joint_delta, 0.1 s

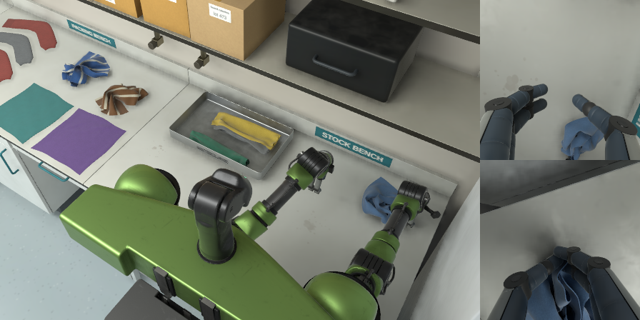R joints 0 44 45 -12 -49 -167, 784 -254 26, 0 -7 -100, -99 17 -2, 0, tips 0 -4 145, 12 0 145, -12 4 147. L joints -17 27 89 -15 -69 -162, 691 65 122, 14 0 -99, 99 2 14, 34, tips 0 26 145, 12 -25 147, -12 -25 147. Torso joints 696. Base. Camera -272 -265 1437, 52 36 -77, 56 -83 -1

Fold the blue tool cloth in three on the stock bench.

R499499502499498501500t500519488i500487493m500483491 L500500500500500500501t500500500i500500500m500500500 B500500500
